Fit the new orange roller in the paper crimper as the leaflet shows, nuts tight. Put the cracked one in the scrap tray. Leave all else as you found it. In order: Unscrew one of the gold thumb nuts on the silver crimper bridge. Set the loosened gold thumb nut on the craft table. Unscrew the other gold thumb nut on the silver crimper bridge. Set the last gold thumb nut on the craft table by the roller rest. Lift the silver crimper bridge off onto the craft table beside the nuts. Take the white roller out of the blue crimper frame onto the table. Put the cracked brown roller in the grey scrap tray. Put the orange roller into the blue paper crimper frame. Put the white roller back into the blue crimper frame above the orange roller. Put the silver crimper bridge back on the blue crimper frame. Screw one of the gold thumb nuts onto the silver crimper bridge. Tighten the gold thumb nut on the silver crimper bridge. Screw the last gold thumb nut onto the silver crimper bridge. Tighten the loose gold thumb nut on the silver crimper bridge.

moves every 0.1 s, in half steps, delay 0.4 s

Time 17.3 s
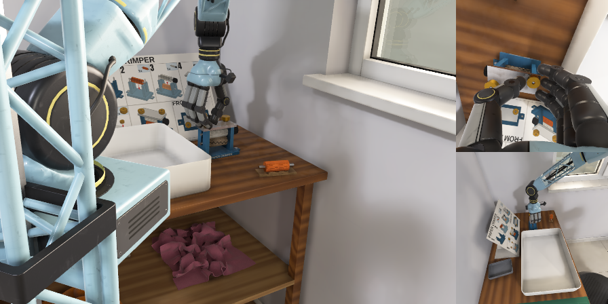C521 R485599573500600500415500448033t500474676i530521677m500530679r470521677e489466476

R500500500500598500500t500499500m500497500
R499498498500598500500
R499500498500596500500
R498502501499596498500
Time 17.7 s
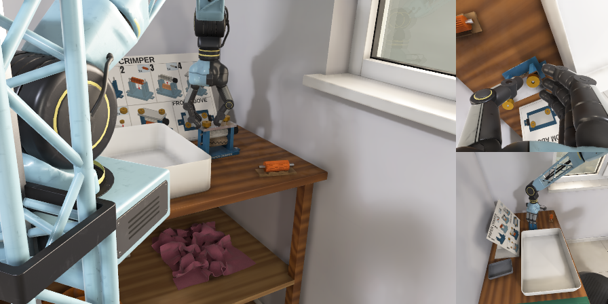C521 R485599573500600500401500517037t500470676i530528678m500530678r470528678e480463478

R500500500499600498500
R500500500500602500500
R499500498500602500500
R499500498500602500500
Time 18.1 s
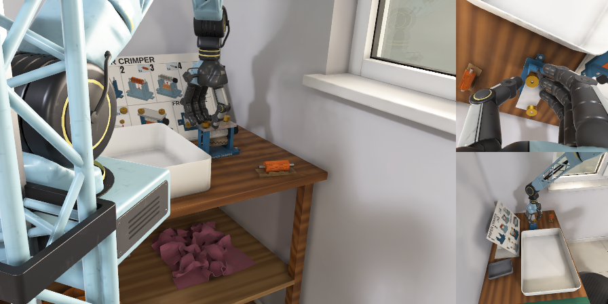C521 R485599573500600500437500577036t500469676i530529678m500528678r470528678e471461481

R497500499499602498500
R500500500499600498500
R500500500499600498500
R500500500500600500500
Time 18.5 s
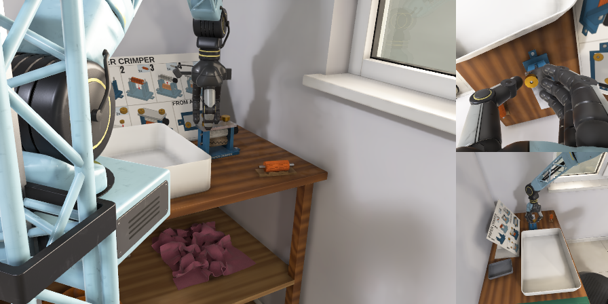C521 R484599573499600500507500600036t500469676i530529678m500528678r470528678e462461483

R499500498502598499500
R500500500501598497500
R498500501499598498500
R498500501500596500500
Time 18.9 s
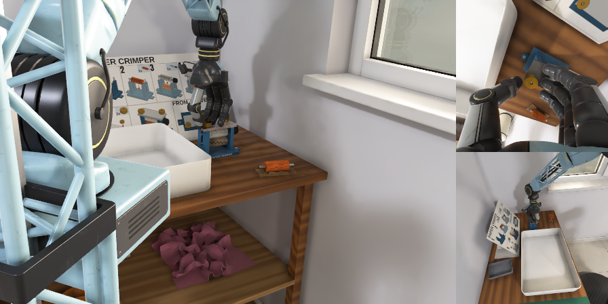C521 R485599573499600500572501569036t500469676i530529678m500528678r470528678e453461485

R501502497500596500500
R501500497499598498500
R498500501499598498500
R498500501499598498500
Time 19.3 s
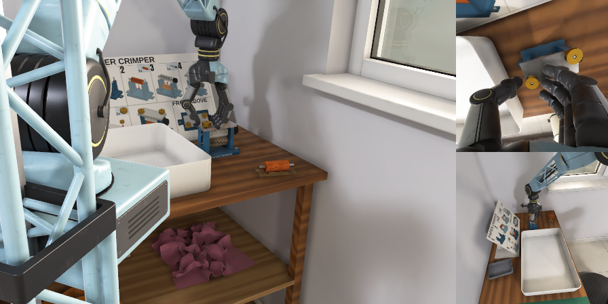C521 R484599573500600500600500505036t500469676i530529678m500528678r470528678e444463487

R500500500499598498500
R500500500500596500500t500501500i500499500m500498500r500499500
R500502500500588500500t500504500i500496500m500495500r500495500
R502502499499578498500t500505500i500495500m500494500
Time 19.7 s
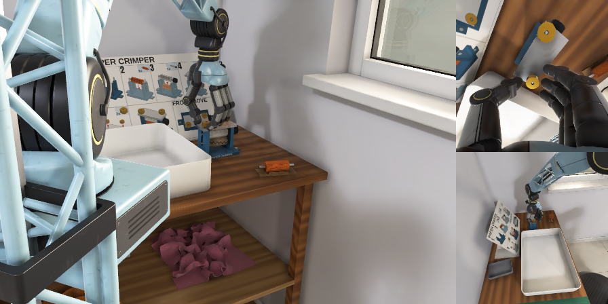C521 R484599573500600500578500438036t500469676i530529678m500528678r470528678e435466490

R500500500499550498500t500505500i500495500m500494500r500495500
R500500500500520500500t500505500i500495500m500499500r500496500
R500500500t500501500i500499500m500498499r500499500
Rt500507498i500497499m500494498r500496499
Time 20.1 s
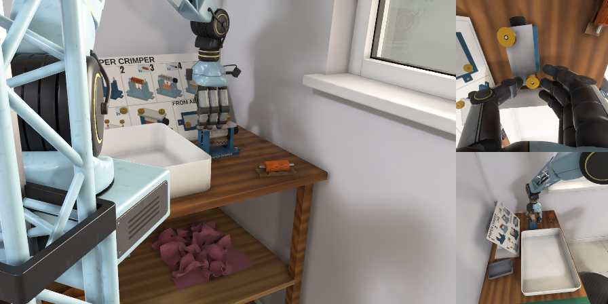C521 R484600573500600500525500403029t500472676i530526678m500525678r470524678e428469492

R498500501500498500500t500515494i500494497m500490496r500493497
R500500500500476500500t500517493i500492497m500488496r500491497
R499500498500446500500t500515494r500494498
R501498497500422500500t500514495i500496499m500485496r500496499
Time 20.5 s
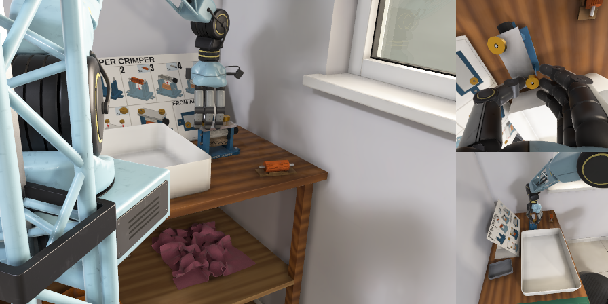C521 R484600573500600500516500401025t500475676i530522678m500524678r470521678e427470492

R501498497500408500500i500498500e531482490
R501498497501402502500t500513496m500486496
R503498496501400502500t500511496
R504498498501400502500t500509497i500501501m500488497r500501501
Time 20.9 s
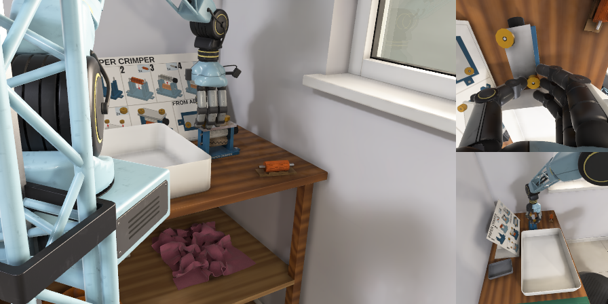C521 R484600573500600500547500412022t500479674i530514675m500524678r470513675e431468491

R504498498501402502500t500507497i500502501m500489497r500502501
R504498500501402502500t500506498i500503501m500490498r500503501
R504498500501402502500t500505499i500503501m500491498r500503501
R503498501501402502500t500505499m500491498
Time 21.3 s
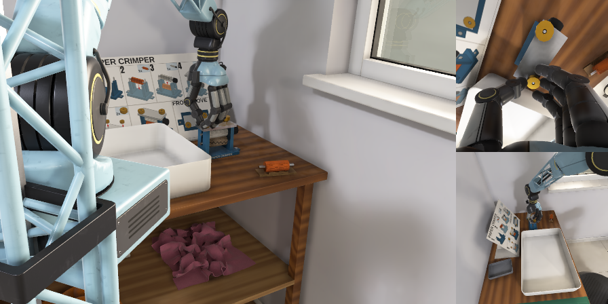C521 R484600573500600499594500465022t500479675i530514675m500525679r470512675e438465489

R503498501501402502500
R503498501501402502500i500501500r500501500
R503498501500400500500t500505498i500502500m500494498r500502500
R503498501500400500500t500504498
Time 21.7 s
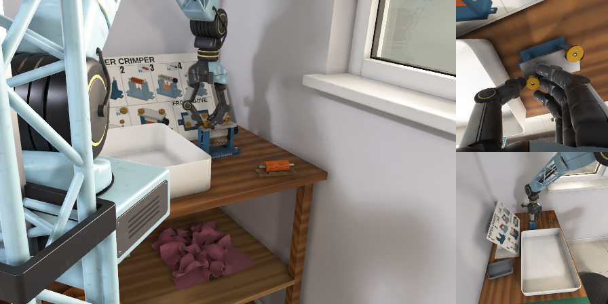C521 R484600573500600500594500535023t500477676i530517677m500523679r470515676e448462487

R503498501501398502500i500502501r500502501
R503498501501398502500t500507497i500500501r500500501
R503498501501398502500t500511497i500498500m500493498r500498500
R503498501500398500500t500512496i500496499m500492498r500496499
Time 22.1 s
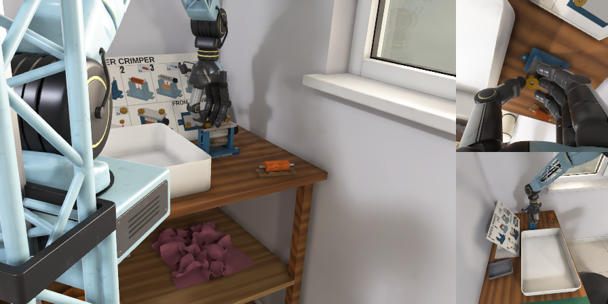C521 R484600573500600500547500588023t500476676i530518677m500522679r470517677e456461484

R504498503500396500500i500497499r500497499
R502498504500398500500t500509497i500499500
R502498504501400502500t500508498i500501500m500493498r500501500
R502498504501402502500t500506498
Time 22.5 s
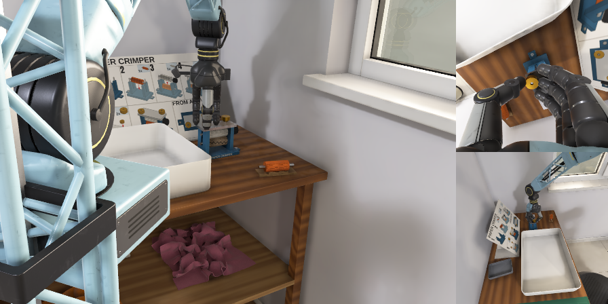C521 R484600572500600500475500597022t500477676i530517677m500522678r470516677e466461482

R502498504500402500500i500502500m500494498r500502500
R502498504500402500500t500505498
R502498504500402500500
R502498504500402500500t500506498m500493498
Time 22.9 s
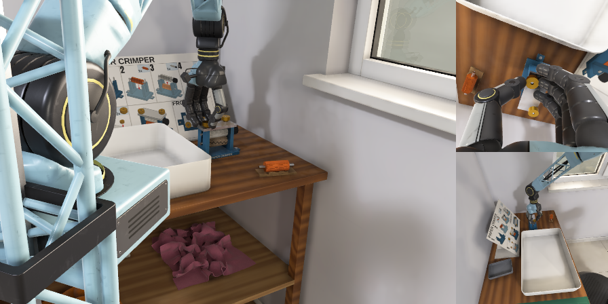C521 R484599572500600500416500555023t500477676i530517677m500523679r470515677e475462479

R499498503500402500500t500506498i500499500m500492498
R500498500500402500500t500507498m500491498r500499500
R500498500498410501500t500504499m500495499
R500498500498422501500t500499500i500501500m500499500r500501500
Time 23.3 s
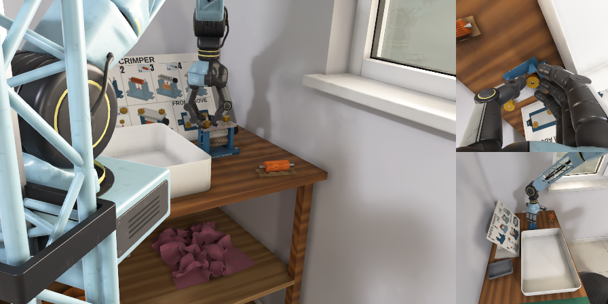C521 R484599573500600500401500486023t500477675i530518677m500524679r470516677e484464477

R501500502501444502500m500500499
R500498500501472502500t500498500i500502500m500500499r500502500
R502500499500490500500i500502500m500500499r500502500
R500500500t500498500i500503500m500501500r500502500
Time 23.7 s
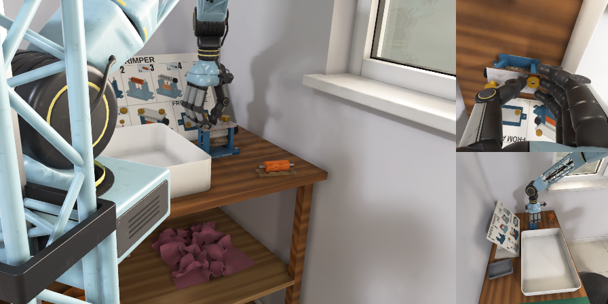C521 R484599573500600499430500429024t500477675i530517677m500525680r470516677e492468476

Rt500495500i500506500m500504500r500506500
R500500500500500500500t500494500i500507501m500505499r500509501
Ri500506501m500503499r500508501
Ri500504501m500500499
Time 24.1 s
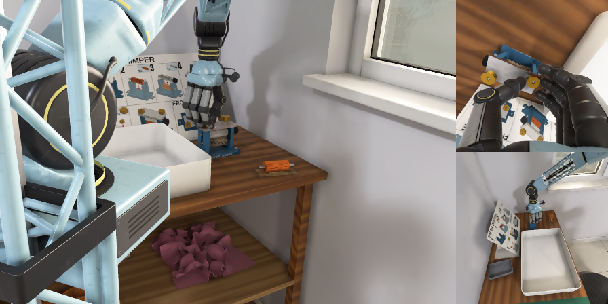C521 R484599573500600500441500420028t500475676i530520677m500526679r470518677e494469475

Rr500503501
R499498498500516500500i500502500
R499500498500544500500m500499500
R500500500500572500500i500501500
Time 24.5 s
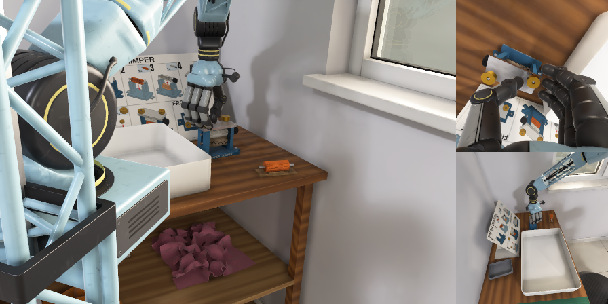C521 R484599573500600500441500420037t500470676i530527678m500530678r470527677e494469475

R500500500500588500500
R500500500500596500500
R500500500500598500500
R500498500499600498500
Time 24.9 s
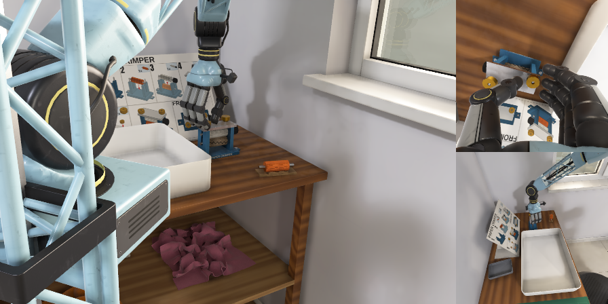C521 R484599573500600500420500440036t500470676i530528678m500529678r470528678e490467476

R500500500499598498500
R499500498500598500500
R500500500502598499500
R500500500499598498500
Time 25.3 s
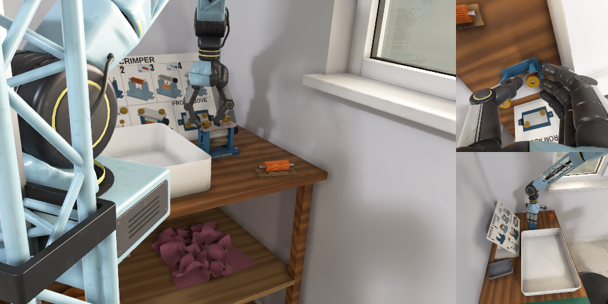C521 R485599573500600500400500507036t500470676i530528678m500529678r470528678e482464478

R498500501499598498500
R500502500500598500500
R501500497500598500500
R501500497500598500500
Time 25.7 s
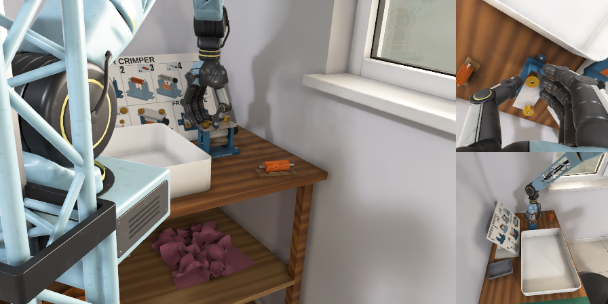C521 R484599573500600500430500571036t500470676i530528678m500529678r470528678e473462480

R500500500499600498500
R500500500499600498500
R498500501499598498500
R499500498502598499500
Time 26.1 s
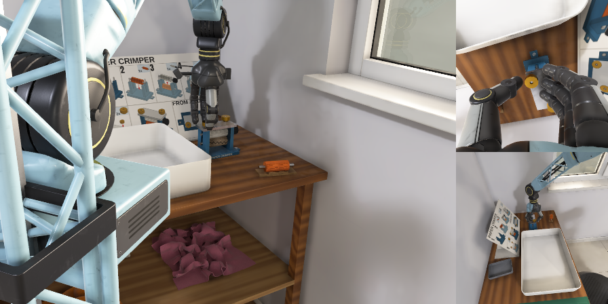C521 R485600573499600500495500600036t500470676i530528678m500529678r470528678e464461482

R499500498502598499500
R500500500500598500500
R498500501499598498500
R500502500499598498500
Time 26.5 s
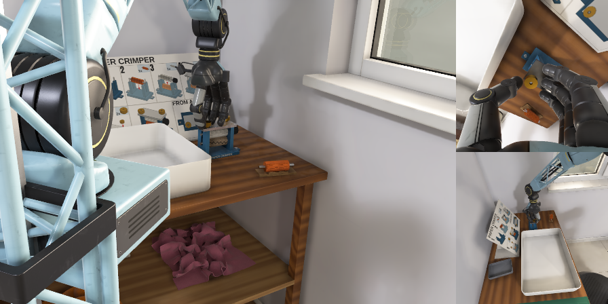C521 R485600573500600500563500578036t500470676i530528678m500529678r470528678e455461485

R500502500499598498500
R502500499500598500500e453514514
R500500500500598500500
R499500498499598498500
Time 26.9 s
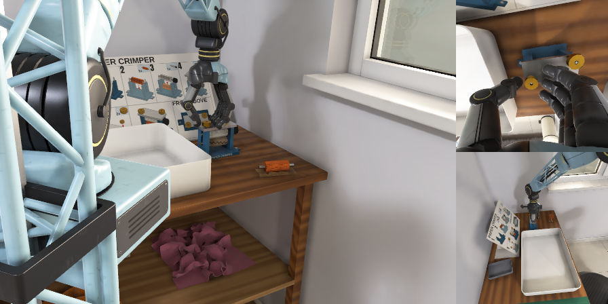C521 R484600573500600500599500517036t500470676i530528678m500529678r470528678e446462487

R500502500499598498500t500502500i500498500m500498500r500497500
R500500500499598498500t500504500i500496500m500495500r500495500
R500500500499598498500t500504500i500496500r500495500
R500502500499590498500t500504500i500496500m500495500r500495500
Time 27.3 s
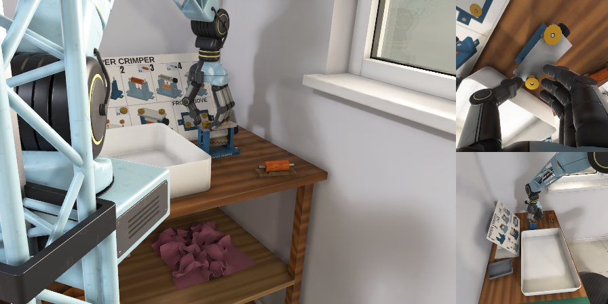C521 R485600573500600500585500448036t500470676i530528678m500529678r470528678e437466490

R500502500500574500500t500504500i500496500m500495500r500496500
R500500500500520500500t500504500i500496500m500501500
R500500500500462500500t500501500i500501500m500499500r500499500
R500500500500422500500t500503499i500500499m500497499r500499499
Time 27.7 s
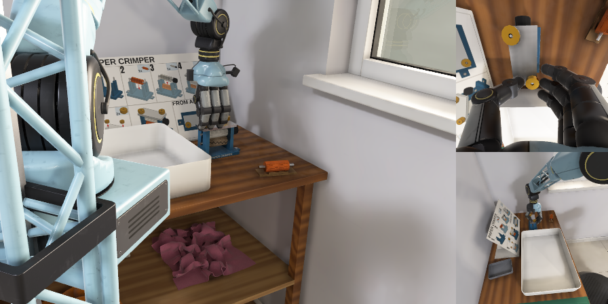C521 R485600573500600500531500405028t500473676i530524678m500524678r470523678e428469492

R502500499500406500500t500505498i500499499m500495498r500498499
R500500500501400502500
R499498498501400502500t500506498i500497499m500494498r500497499
R501498497501402502500i500498500m500494499
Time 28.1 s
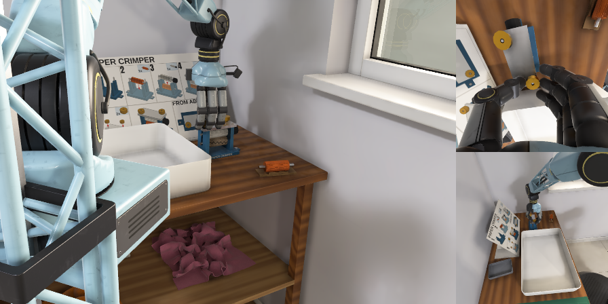C521 R485600573500600500544500410025t500476676i530523678m500524678r470520678e430468492

R501498497500402500500i500498500
R502498499500402500500
R502498499501400502500
R502498499501400502500
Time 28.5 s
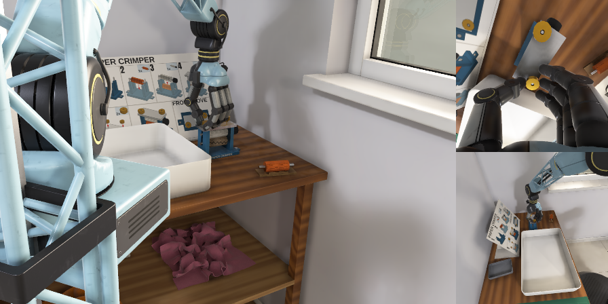C521 R484600573500600500593500462024t500477675i530520677m500524678r470518677e439465489

R502498499501402502500
R502498499500402500500
R504498498500402500500
R502498499501402502500
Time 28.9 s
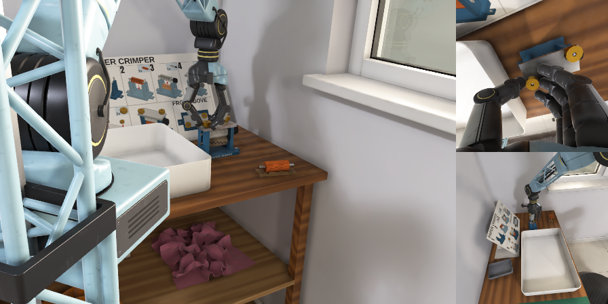C521 R484600573500600500594500534024t500476675i530519677m500523678r470517677e448462487

R503498501499402503500
R503498501498400501500
R503498501500400500500
R503498501501402502500
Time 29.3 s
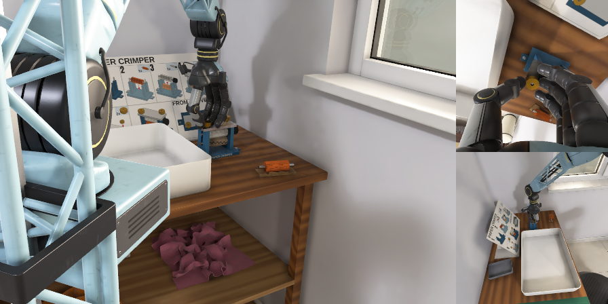C521 R484600572500600500549500587024t500476675i530519677m500523678r470517677e457461484

R503498501501402502500
R503498501500402500500
R501496502500402500500
R501498502500402500500r500499500
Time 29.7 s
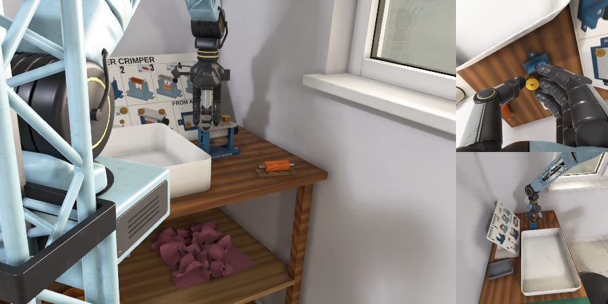C521 R484600572500600500478500598024t500476675i530519677m500523678r470517677e466461482

R501498502500402500500
R501498502498400501500m500494498
R501498502498400501500
R500500500501402502500
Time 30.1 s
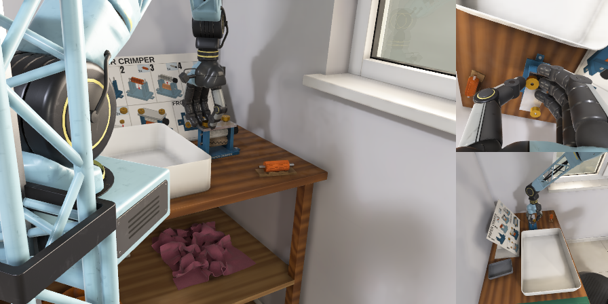C521 R484600572500600500419500559024t500476675i530519677m500523678r470517677e475462479

R497498499501402502500
R500500500500402500500
R500500500498406501500
R499500498498414501500
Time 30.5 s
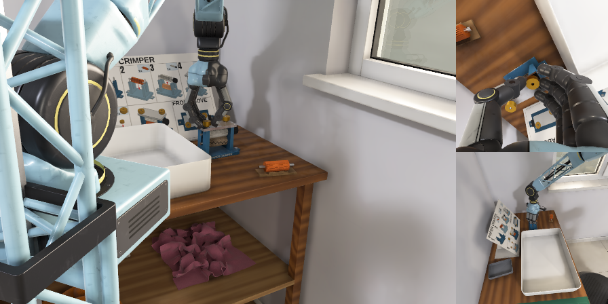C521 R484600572500600500400500490024t500477675i530519677m500524678r470516677e484464477

R499498498500434500500
R497498499500466500500m500493498
R497498499500490500500
R499498498
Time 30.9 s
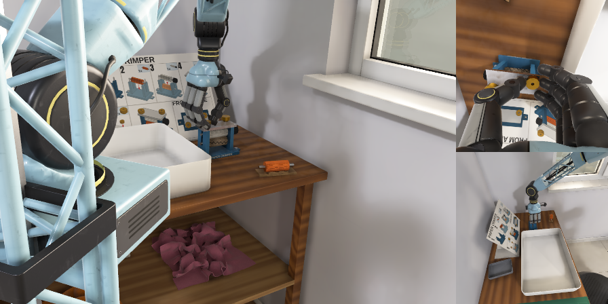C521 R484599572500600500429500430024t500477675i530519677m500524678r470516677e492468476

R499496498
hold
hold
R500496500
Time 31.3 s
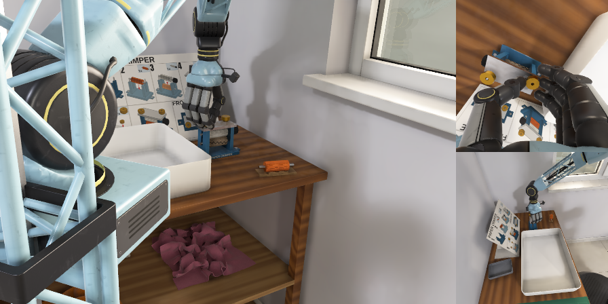C521 R484599572500600500441500419023t500477675i530519677m500523678r470516677e494468475

R500494500
R499490498
R499488498
R499482498
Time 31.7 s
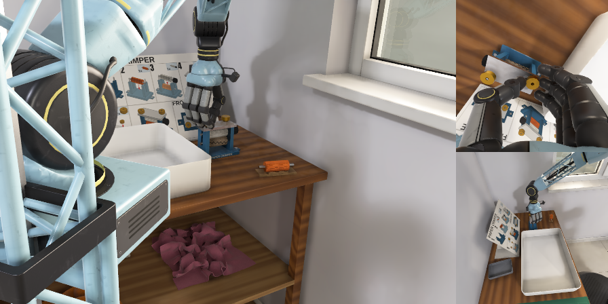C521 R484599572500600500441500419023t500477675i530519677m500524678r470516677e494468475

R500480500
R500480500
R500482500
R500488500
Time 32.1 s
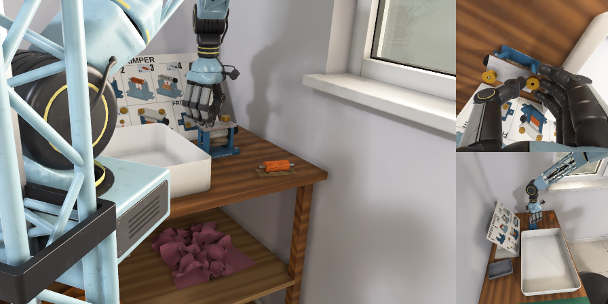C521 R484597572500600500441500420023t500477675i530519677m500524678r470516677e493467474

R500492500
hold
hold
hold
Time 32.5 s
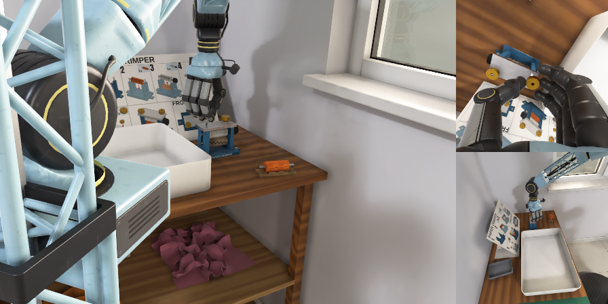C521 R484593572500600500441500420023t500477675i530519677m500524678r470516677e493465473

R508496489500514500500
R514492479500532500500
R520488469500560500500
R523490466500584500500
R524494465500596500500
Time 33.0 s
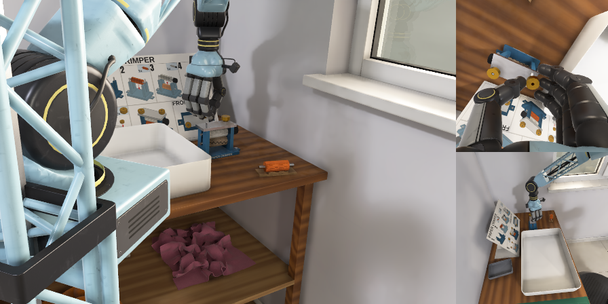C521 R484593572500600500440500420023t500477675i530519677m500524678r470516677e493464472

R525500462500598500500
R526506464500602500500
R523512466500604500500
R521520466500604500500
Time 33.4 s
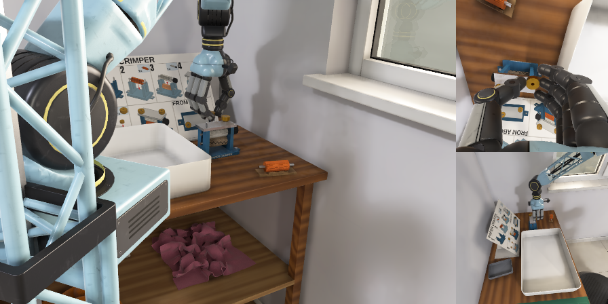C521 R488591566500600500409500458023t500477675i530519677m500524678r470516677e488457468

R520526469500604500500
R516532475500604500500
R512536480499604498500
R509540484499604498500
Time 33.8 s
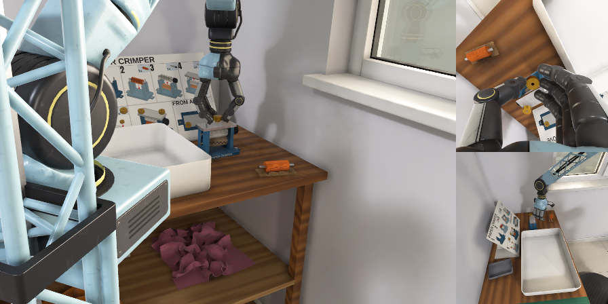C521 R493593558500600500405500531023t500477675i530519677m500524678r470516677e482453467

R509542486500606500500
R506544490500604500500
R505544493500602500500
R503544496499586498500
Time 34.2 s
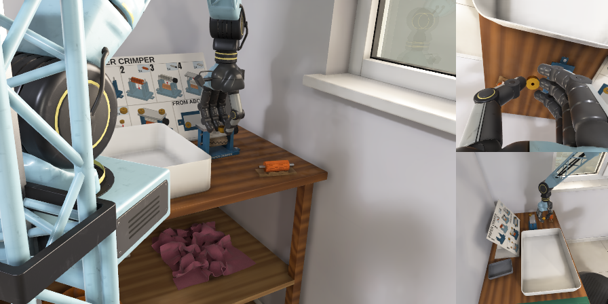C521 R497600553500600500453500588023t500477675i530519677m500524678r470516677e475453471

R503544496499564498500e469524532
R499544498500536500500e483524527
R499544498500514500500
R499542498
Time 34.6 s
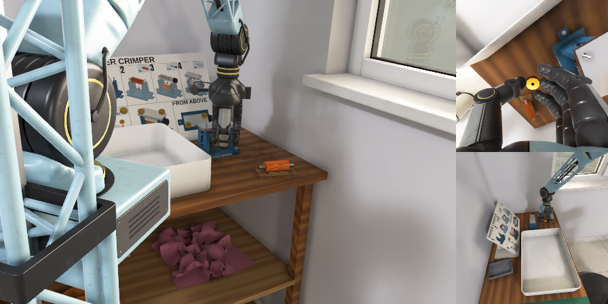C521 R498609551500600500526500597023t500477675i530519677m500524678r470516677e468457478

R500540500502500499500
R500530500
R500520500t500504499m500494498
R500510500t500501500m500498499
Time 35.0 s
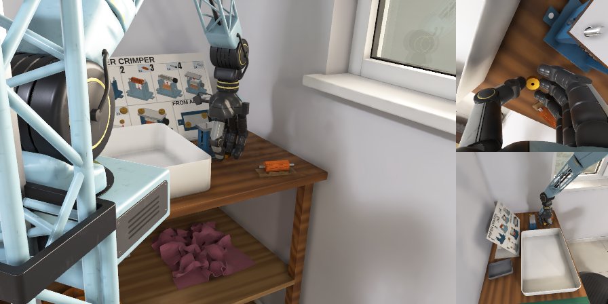C521 R498619551500600499547501588023t500477675i530519677m500524678r470516677e467462483

Rt500499500m500501500
Ri500501500r500501500
Rt500499500i500502500m500501501r500502500
Rt500499500m500502501
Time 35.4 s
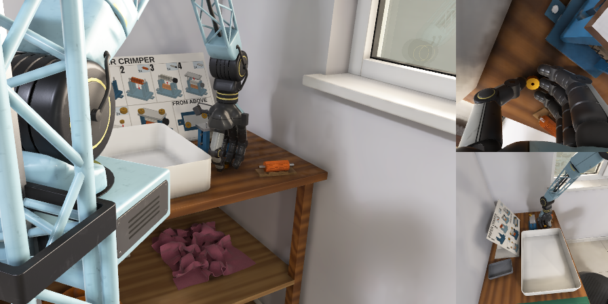C521 R499624551500600500547500588023t500477675i530519677m500523678r470516677e467465485

Rt500497500i500503500m500504501r500503500
Rt500493500i500507501m500508501r500509501
Rt500491500i500507501m500509500r500510501
R500504500t500491501i500506501m500510501r500508501
Rt500493501m500508501r500505501
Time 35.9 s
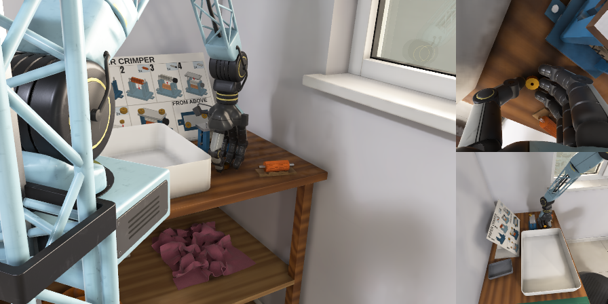C521 R499624551500600500547500588026t500475675i530521677m500524678r470518677e467465485

Ri500503501m500506501
hold
R499500498t500499500i500501500m500501500
R499488498t500504499i500499500m500498500r500499500
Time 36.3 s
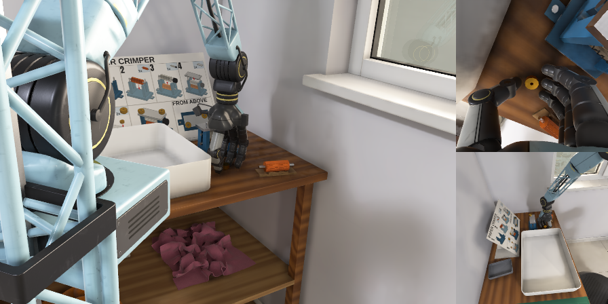C521 R499624551500600500547500588041t500467675i530527678m500531678r470527678e467465485

R500466500498502501500t500505499r500499500
R501440502500510500500t500503500i500501500r500501500
R501426506500526500500t500500501i500503500m500499500r500503500
R500422513500550500500t500498501i500504500m500501500r500504500
R500424525498570501500
